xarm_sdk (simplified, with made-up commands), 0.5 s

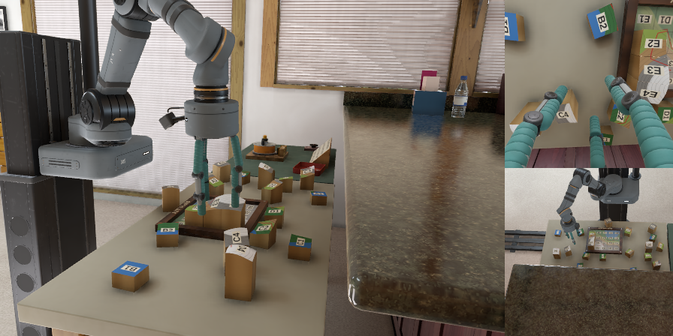R 498 -256 119, 2 7 -100, -70 72 4, 67. Base. Camera 726 -951 361, -21 95 -23, 97 22 4
arm.set_servo_cartesian([498.4, -255.5, 118.9, 177.8, 3.7, -136.1])
arm.set_gripper_position(448)
base.move(0.0, 0.0, 0.0)

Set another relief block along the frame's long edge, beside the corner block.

arm.set_servo_cartesian([578.2, -351.8, 116.1, 174.5, 4.0, -173.5])
